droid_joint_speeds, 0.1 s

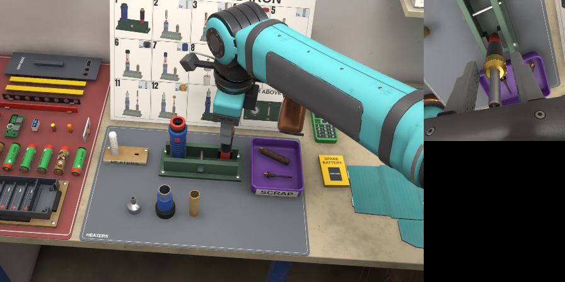R joints 4 8 96 0 76 136, 732 -43 124, 0 0 -100, 65 -76 0, 37. Camera 291 373 814, 49 -42 -77, -60 -80 5

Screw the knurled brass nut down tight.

[0.00, 0.02, -0.01, 0.00, 0.00, -2.08, 0.66]
